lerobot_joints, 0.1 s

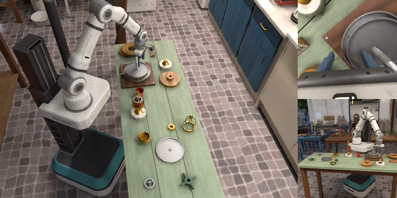R joints -69 34 108 0 38 69, 245 479 69, 0 1 -100, 0 -100 -1, 70. Torso joints 499. Base. Camera 786 -715 1239, -24 59 -77, 92 38 1
{"j1.pos": -68.9, "j2.pos": 33.7, "j3.pos": 108.3, "j4.pos": 0.3, "j5.pos": 37.6, "j6.pos": 68.8, "grip.pos": 64, "t1.pos": 499.3, "forward.pos": 0.0, "left.pos": 0.0, "turn_left.pos": 0.0}

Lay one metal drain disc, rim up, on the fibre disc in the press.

{"j1.pos": -69.4, "j2.pos": 31.7, "j3.pos": 106.8, "j4.pos": 2.9, "j5.pos": 41.4, "j6.pos": 67.3, "grip.pos": 64, "t1.pos": 499.3, "forward.pos": 0.0, "left.pos": 0.0, "turn_left.pos": 0.0}
